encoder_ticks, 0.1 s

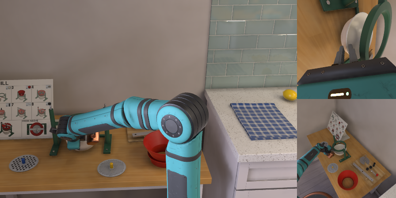R joints -41 -3 120 -48 44 171, 603 321 77, 66 -11 -74, 73 -13 67, 15. Camera -682 284 902, 88 -20 -44, -23 -97 0
1579,2014,3415,1501,2551,3996,15

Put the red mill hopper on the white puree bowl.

1551,1983,3408,1524,2596,3980,15
